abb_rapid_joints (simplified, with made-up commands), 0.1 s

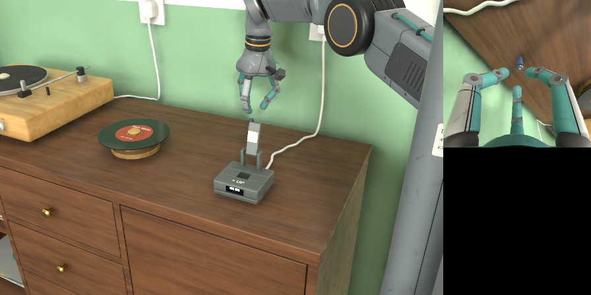R joints -55 65 35 -26 89 -91, 463 587 87, 6 8 -99, -50 86 4, 34, tips 0 -25 146, 21 12 146, -22 12 147. Torso joints 416. Camera -485 173 512, 78 42 -47, 46 -89 -2
MoveAbsJ [-55.4,64.8,34.6,-26.0,88.8,-90.9], v10, fine, tool0;
g_MoveTo 33.6;
Set_thumb [0.0,-25.0,146.4];
Set_index [21.2,12.0,146.1];
Set_middle [-21.8,12.3,146.7];
Set_torso [415.7];

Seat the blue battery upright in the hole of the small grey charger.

MoveAbsJ [-55.5,64.7,35.4,-25.7,87.9,-90.5], v40, fine, tool0;
g_MoveTo 33.9;
Set_thumb [0.0,-25.4,146.2];
Set_index [21.6,12.1,146.3];
Set_middle [-21.6,12.1,146.3];
